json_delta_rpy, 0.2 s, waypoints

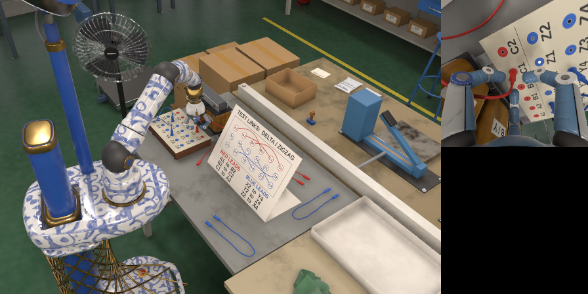R 441 404 84, 1 0 -100, -80 61 -1, 31, tips 0 -25 133, 20 12 133, -20 11 133. Base. Camera 47 -1172 1359, 24 72 -65, 95 -30 1

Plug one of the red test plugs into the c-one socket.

{"arm": {"position": {"x": -1.4, "y": -4.7, "z": 36.4}, "rotation": {"roll": 0.1, "pitch": -0.3, "yaw": -0.3}, "thumb": {"thumb_x": 0.0, "thumb_y": -0.7, "thumb_z": 0.0}, "index": {"index_x": -0.4, "index_y": 0.1, "index_z": -0.1}, "middle": {"middle_x": 0.4, "middle_y": -0.5, "middle_z": -0.3}}, "base": {"forward": 0.0, "left": -0.1, "turn_left": 0.0}}
